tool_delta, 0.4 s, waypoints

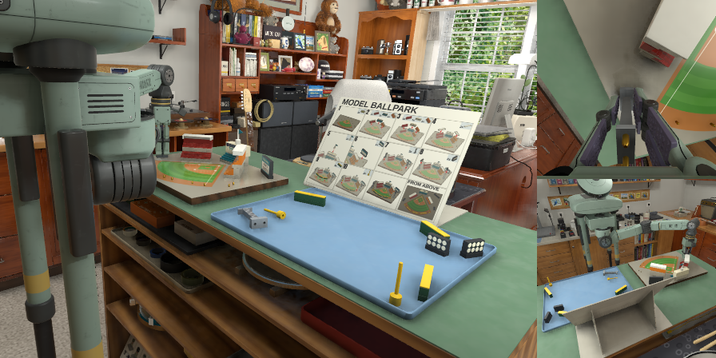R -353 296 1357, 0 100 0, 37 0 -93, 23. Base. Camera 349, 1 27 96, 100 -5 0

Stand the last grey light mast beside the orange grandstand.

R500500496500500500506 B500500500
